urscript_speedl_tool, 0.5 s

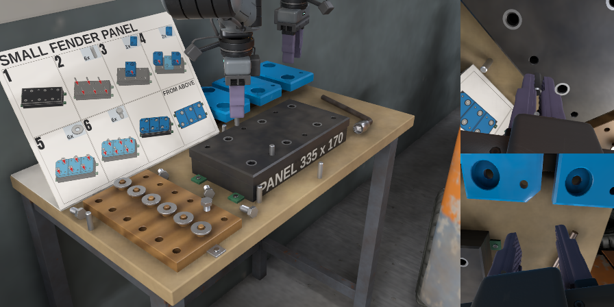R 151 399 1233, 0 100 0, 47 0 89, 40. L 7 425 955, 0 100 0, 5 0 -100, 9. Base. Camera 511, -1 48 88, 100 1 0

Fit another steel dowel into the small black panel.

speedl(in_tool([0.000, 0.000, 0.000, 0.00, 0.00, 0.00]), a=5) # right
rq_move(146) # right
speedl(in_tool([0.024, -0.011, 0.007, 0.00, 0.00, 0.00]), a=5) # left
rq_move(238) # left
set_base([0.000, 0.000, 0.000])
